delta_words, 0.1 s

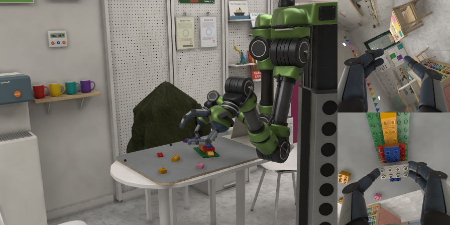R 188 595 2108, 5 99 -12, 98 -3 22, 58, tips 0 -37 145, 12 38 147, -12 38 147. L 48 309 1180, -92 29 -26, 38 84 -39, 43, tips 0 30 145, 12 -29 146, -12 -29 146. Base. Camera 1422, -1 20 98, 100 4 0

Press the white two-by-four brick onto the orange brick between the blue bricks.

R away 1 close 15t500521495i500481497m500481497 L right 1 near 1 open 1t500500500i500500500m500500500
